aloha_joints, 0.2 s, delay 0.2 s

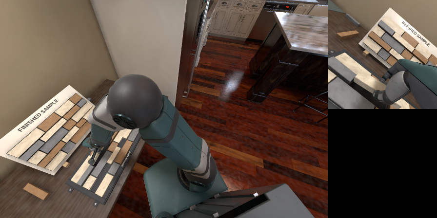R joints -54 26 125 -8 7, 339 422 905, -6 6 -100, 66 75 0, 12, tips 15 28 124, 15 65 125, 6 45 63. Torso joints 629. Base. Camera 10 149 1573, 57 -20 -80, -33 -94 0
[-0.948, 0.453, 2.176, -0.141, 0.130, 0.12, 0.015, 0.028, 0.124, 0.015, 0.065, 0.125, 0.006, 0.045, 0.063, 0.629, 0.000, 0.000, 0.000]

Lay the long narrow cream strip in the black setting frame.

[-0.950, 0.520, 2.174, -0.206, 0.131, 0.00, 0.017, 0.047, 0.118, 0.018, 0.046, 0.119, 0.006, 0.045, 0.063, 0.629, 0.000, 0.000, 0.000]
